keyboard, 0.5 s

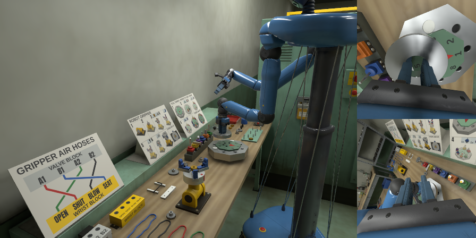R 281 327 1770, -58 50 -64, -31 59 74, 22. L 297 603 1607, 1 100 0, 54 -1 -84, 24. Base. Camera 1542, -1 29 96, 100 3 0

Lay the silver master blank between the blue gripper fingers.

L> a70 r16 s102 q15 z11
